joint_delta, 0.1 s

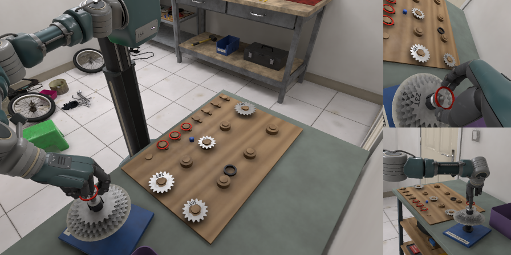R joints 71 89 -71 63 127 -79 -81, 424 -586 172, 3 -1 -100, 65 76 1, 37, tips 15 21 124, 24 72 125, 6 74 125, -10 43 56, -22 42 51. Torso joints 714. Base. Camera 815 -719 653, -42 61 -67, 84 55 -4

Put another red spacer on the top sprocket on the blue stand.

R495499497501504508497485t501509499i499496499m500496499r500500500l501499501 B500500500
